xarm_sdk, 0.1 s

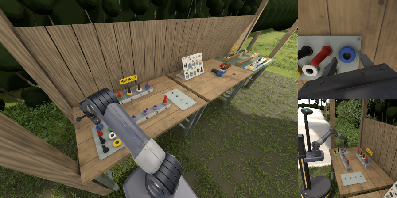R 610 200 893, -1 0 -100, 95 30 0, 68. Base. Camera 12 109 1578, 62 -41 -67, -55 -84 0
arm.set_servo_cartesian([610.2, 199.5, 893.1, -179.8, -0.2, 107.7])
arm.set_gripper_position(524)
base.move(0.0, 0.0, 0.0)

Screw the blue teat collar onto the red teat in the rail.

arm.set_servo_cartesian([609.9, 200.1, 879.7, -179.8, -0.2, 107.7])
base.move(0.0, -0.1, 0.0)
